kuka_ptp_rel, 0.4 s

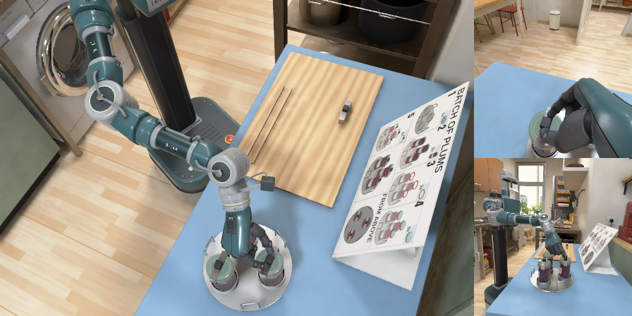R joints 74 28 -72 51 32 -61 109, 821 -254 135, 50 24 -83, 42 -91 -1, 10, tips 16 27 125, 16 60 126, 7 45 63, -10 43 57, -22 42 51. Torso joints 659. Camera 1069 -418 1052, -45 26 -85, 63 77 -10

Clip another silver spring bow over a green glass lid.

GRIP(23.4)
SET_thumb({thumb_x 0.0, thumb_y -8.0, thumb_z 0.1})
SET_index({index_x -0.4, index_y 9.6, index_z -0.6})
SET_middle({middle_x -0.4, middle_y -0.7, middle_z 5.9})
SET_ring({ring_x 0.4, ring_y -2.6, ring_z 5.0})
SET_little({little_x 0.4, little_y -1.6, little_z 4.1})
